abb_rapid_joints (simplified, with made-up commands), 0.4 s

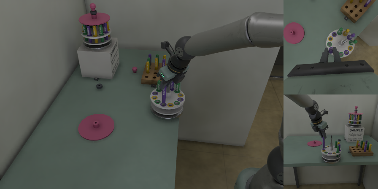R joints 24 6 -16 116 0 33 4, 422 -315 176, 31 -29 -91, -68 -73 0, 15. Torso joints 464. Base. Camera 378 486 767, 13 -77 -62, -99 -16 -2
MoveAbsJ [23.8,6.1,-15.9,116.4,0.2,32.9,3.6], v10, fine, tool0;
g_MoveTo 15.3;
Set_torso [463.7];
Set_base [0.0,0.0,0.0];

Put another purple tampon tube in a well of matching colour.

MoveAbsJ [24.0,6.7,-15.8,116.8,0.6,31.9,3.3], v20, fine, tool0;
g_MoveTo 14.1;
